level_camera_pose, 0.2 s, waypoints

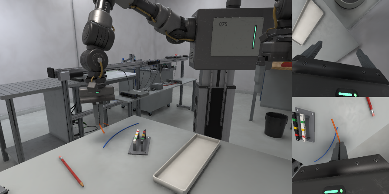R -164 253 610, 2 100 -5, -94 0 -35, 2. L 363 113 490, 0 100 0, 100 0 -7, 110. Camera 1135, 0 26 96, 100 0 0
R459563402502600495406500465002 L591528372500600500600500493110

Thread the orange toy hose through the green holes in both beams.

R459565395506600495433500426000
